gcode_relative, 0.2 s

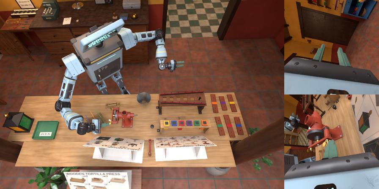R 506 -272 179, 13 80 -58, 69 -49 -53, 0. L 401 644 181, 48 88 2, 0 3 -100, 42. Base. Camera 1105 -272 1454, -44 26 -86, 58 81 -5

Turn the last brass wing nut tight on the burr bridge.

T1 G91 G1 X0.9 Y-1.0 Z-4.4 A0.0 B0.0 C0.0 S0.3
